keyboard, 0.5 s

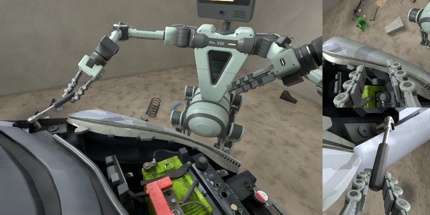R -339 342 567, -57 64 -52, -82 -49 30, 20. L 239 248 474, -61 67 41, 78 42 47, 37. Camera 1265, 1 57 82, 100 -1 0

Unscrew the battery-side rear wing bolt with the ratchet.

R> d13 r1 s7 i1 e2 j7 x20 L> d1
